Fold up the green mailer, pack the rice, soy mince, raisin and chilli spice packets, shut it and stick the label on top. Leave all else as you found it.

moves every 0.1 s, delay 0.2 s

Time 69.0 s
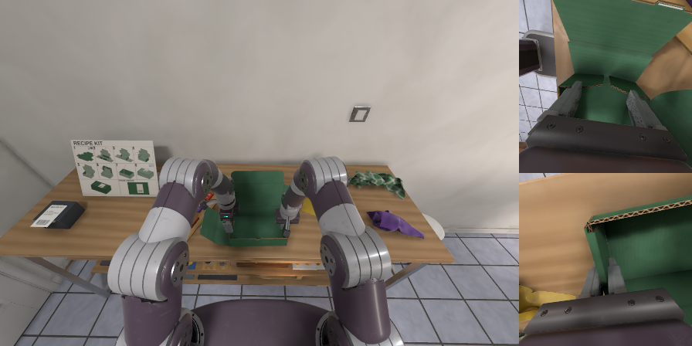C544 R530697365498599514400498499015e537579325 L470686363500600500501500600082e464575319

L500481498
L499462499500498500500
L494456500500490497500
L489463499500480494492
L484476499499472492500
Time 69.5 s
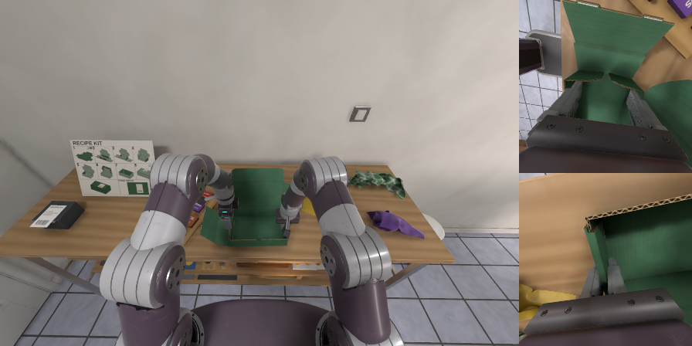C544 R530697364498599513400499499014e537578324 L470676362501600500498500600082e463570315

L481487499499468491489
L480492499499466490500
L479495499499466490489
L474499498498466490500
L470504498497467489494
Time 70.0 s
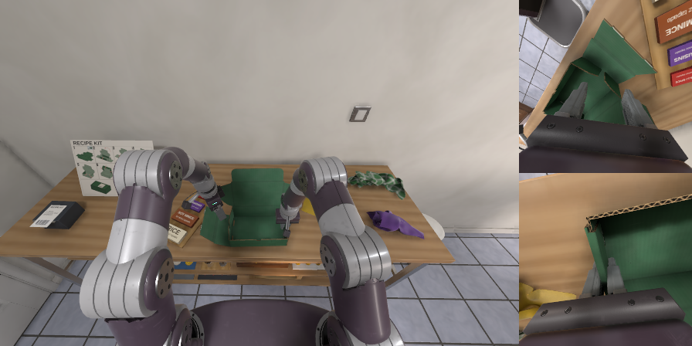C544 R530697365499599513400500498013e537579324 L460666362517599504445505583052e454562309

L465509499495468488500
L461513499494468488500
L459515499493468487500
L462518498493470487500
L471527499495478488500
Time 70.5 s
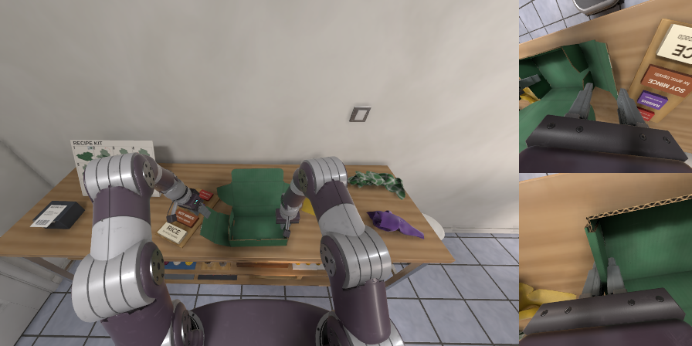C544 R530697365499599513400500498013e537579324 L442670362533594512410528535046e439565310

L485534499497487490500
L508529500499495492500
L529517500500500494504
L540502500501501496500
R502499499 L543493499501501497500
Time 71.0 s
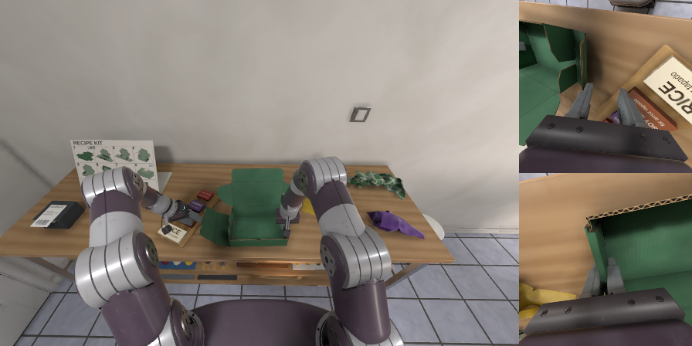C544 R531697365499599513400500498013e537579324 L433684362547587516412547506046e426579315

L542490499501501497500
L542492499500501496504
L541495500500501496500
L540500500500501496504
L536504499
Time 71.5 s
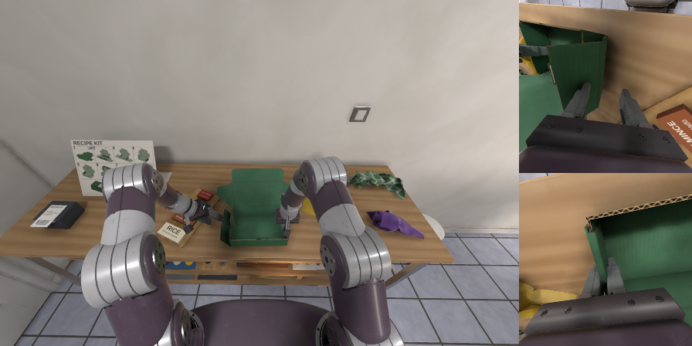C544 R531697365499599513400500498013e537579324 L457682363554583516416554507054e435577317

L532507499501500501500
L526511498500499508500
L520514498499498516492
L510519497499497525500
L501521497499496530489
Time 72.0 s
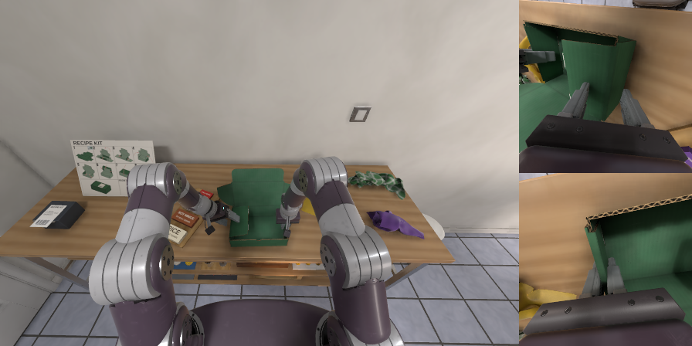C544 R531697365499599514400500498013e537579324 L473686363549585516413549506058e447578318

L497518498499496525500
L496514500499497518500
L496512499499498514500
L497512499499499512490
L496507499499499508500
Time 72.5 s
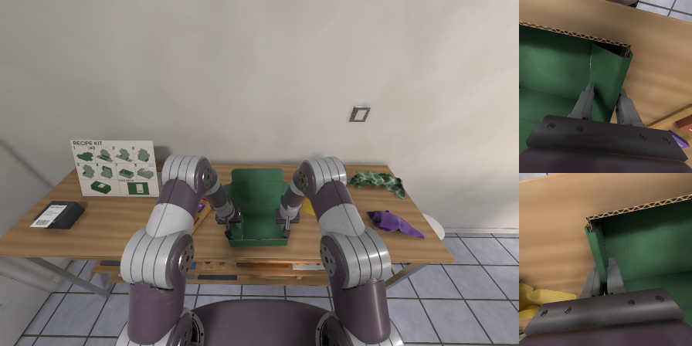C544 R530697365499599514400500498013e536579324 L474695363510598515400510499040e463576323

L495502499500500504469
L494499500
L495498500
L496498501
hold
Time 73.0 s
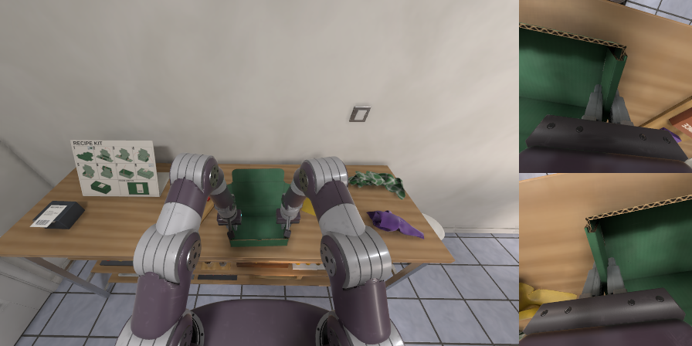C544 R531697365499599514400499498013e537579324 L472697362502599514400502498015e466577326

L498499500
hold
hold
L499498499
L499497499
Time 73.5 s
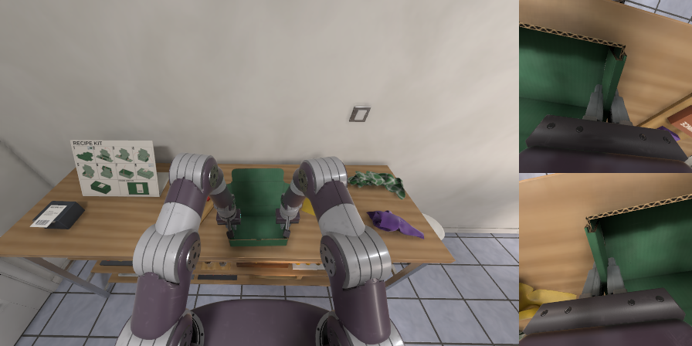C544 R530697365499599514400499499013e537579324 L471697363501599514400501498014e466577325

hold
hold
hold
R501502506506500498508 L499501506506499501497
R501504513511500497500 L499504513511499502500
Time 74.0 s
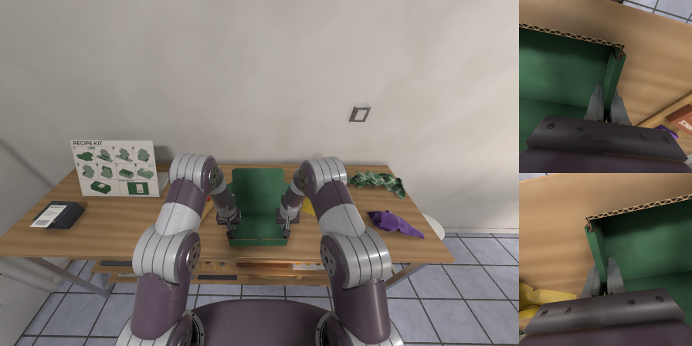C544 R530696365499599514400499498013e537578324 L470696363499599514400500498013e466577325

R500506515514500498500 L500505515513500502500
R500507516514500499508 L501507515514500502508
R500508519515500499500 L500508518515499501500
R499508520516500500500 L500507519516499501500
R499507519517500500500 L500507519517499501500
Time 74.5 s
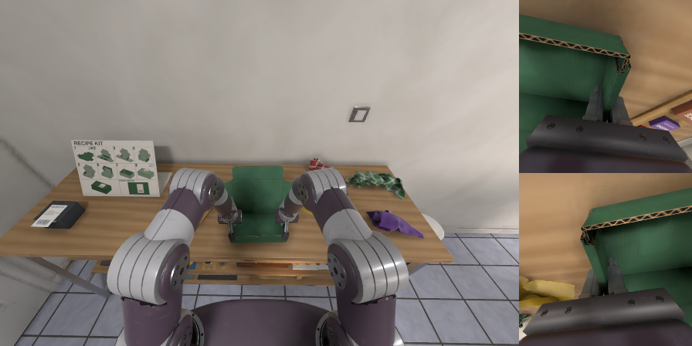C544 R531698372502595531400503499014e536583321 L470698370497595531400497497014e466583320

R499508512512500500500e504532474 L500509512512499501500e497531475
R499510505506501499500 L500511504
R500511502 L500511502
L500511501501500501500
hold
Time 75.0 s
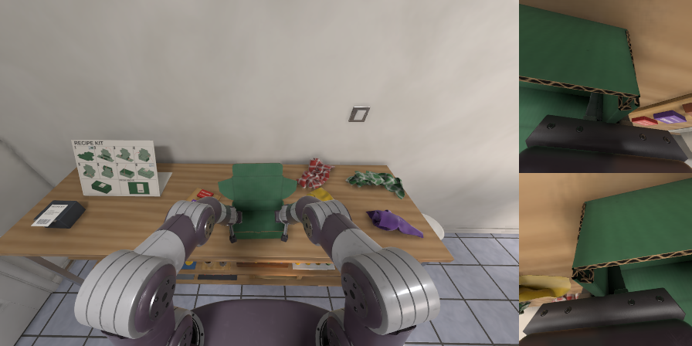C543 R531699380501586551400502499014e539596309 L470700378497586550400498496015e464596308

hold
R499510502
hold
R500510502502501498500 L499509501501499502500
R501509502502502496516 L498509501501498504516
R502508502502502495500 L498508502502498505500
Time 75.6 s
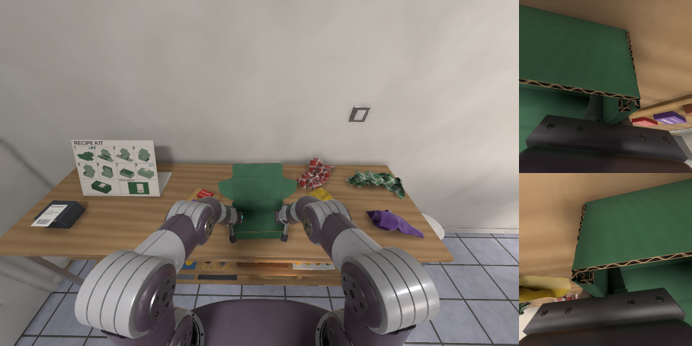C543 R531700379501586550400502499014e539596309 L470700377497586550400498496014e464596308

R501508502502502496500 L498508502502498504500
R501508503503502497500 L499507502502498503500
R500507503 L500507502501498502500
R499501501498502498500 L500501500497498502500
R499492499492502498500 L501491499492499501500
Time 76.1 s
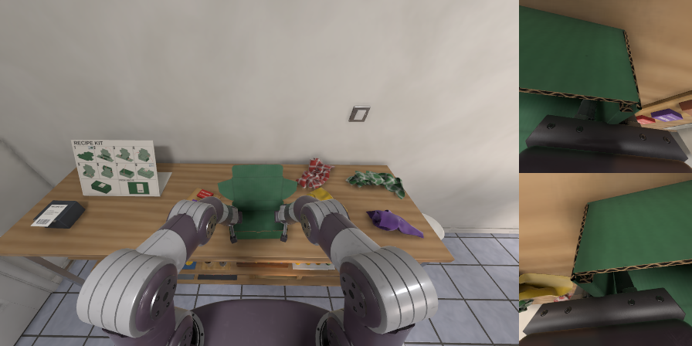C543 R531700379506587550400506500030e538596309 L469700377492586550400494495030e465596308

R499483500489501498500 L501482499488499501500
R500477497487501499506 L501477496487499501506
R501473493485501498500 L500474492485500501500
R501470491483501498500e499477507 L501470490482500501500e502472514
R499469490482500498500 L502469488480499501500
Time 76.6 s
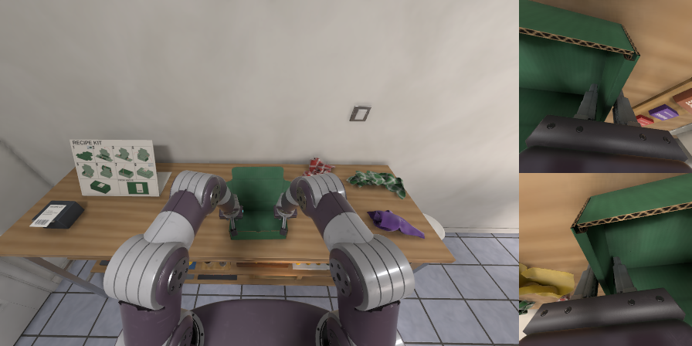C544 R531695377508593537400508501030e535583318 L470695375491593536400492494030e468581318

R497472490484500499500 L505473489483500500500
R498484494490500500500 L503485493
R499496498496500500500 L501496498497500499500
hold
L500500499499500500500
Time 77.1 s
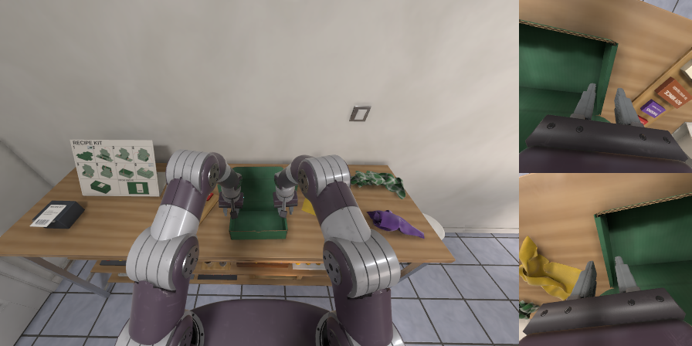C544 R530680372510599508401510498036e535574320 L471680370489599508401489497036e468571321

hold
L501499498
hold
hold
R500500499498500498500 L500500499498500502500
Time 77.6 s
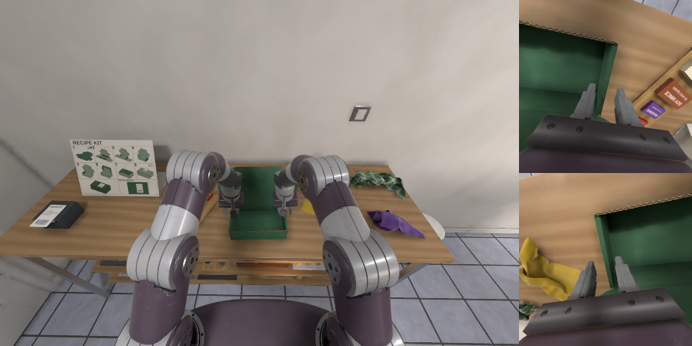C544 R530680372510599507401510498036e535575320 L471681370490599507401490497036e468572321

R499500499497501496464 L501501499496500504464
R498501499496501495500 L502501500496500505500
R499502499496500495500 L502502500496500504500
R499507499 L501508499497500502500
R499512499 L500512498
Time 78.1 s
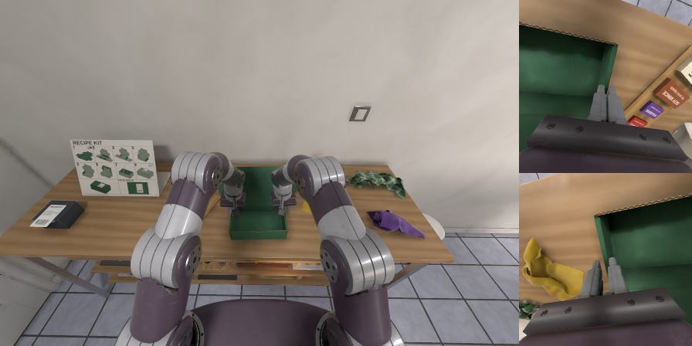C544 R530681372515599503401515499000e533577321 L471681370485599502401485497000e469574322

R500513498 L500512498
R500510498500500500500 L500510499
R501511499 L500510499
hold
hold
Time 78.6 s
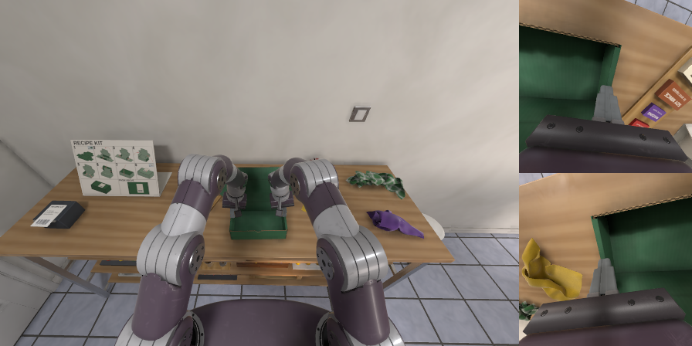C544 R529684374518598501402518498000e532580325 L472685372483599500401483498000e470578326

hold
R509492499503500510500 L491492495503507490500
R519476500507499518510 L481477489505515482510
R534473501509499514509 L470477483504524487507
R549484498507500506528 L462488475502531496505
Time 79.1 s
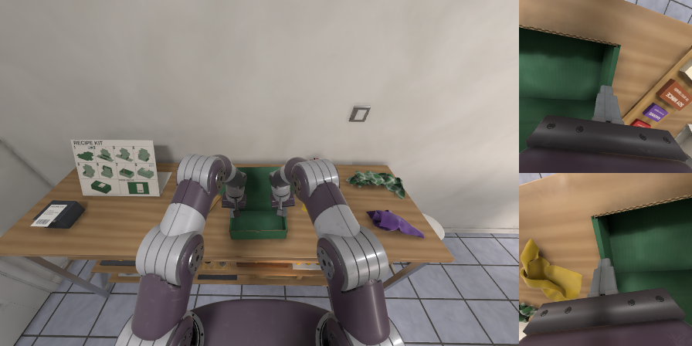C544 R530684373516599501401516498000e534578324 L472684371485599500401485499000e468575325

R556497502505501501500 L459497474500535500500
R557506507504501500535 L459501475499536501511
R556509508503501500500 L458501476499535502500
R556508507504501499540 L458501475499535502511
R556507506505501499540 L458500474499536502500
